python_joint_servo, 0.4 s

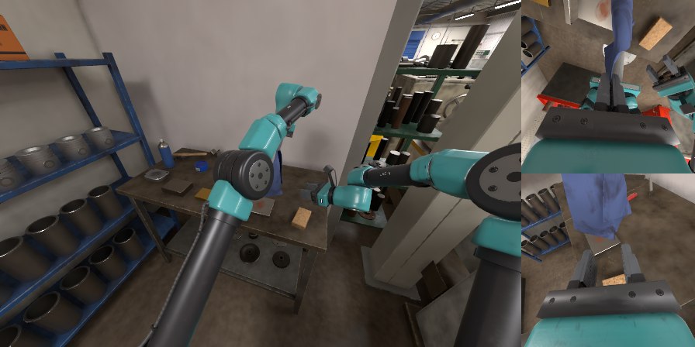R joints -2 31 103 84 40 -130, 635 -85 193, 49 81 -31, 86 -52 0, 41. L joints -28 56 34 -21 114 22, 700 47 354, -20 15 -97, -9 -99 -13, 2. Camera 57 14 659, 81 13 -57, 16 -99 0
right.servo_j([-0.030, 0.533, 1.793, 1.466, 0.704, -2.272])
right.gripper.move(0.041)
left.servo_j([-0.494, 0.974, 0.587, -0.359, 1.991, 0.376])
left.gripper.move(0.002)

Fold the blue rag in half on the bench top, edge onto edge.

right.servo_j([-0.038, 0.524, 1.822, 1.521, 0.684, -2.311])
left.servo_j([-0.491, 0.967, 0.582, -0.271, 1.980, 0.691])
left.gripper.move(0.000)
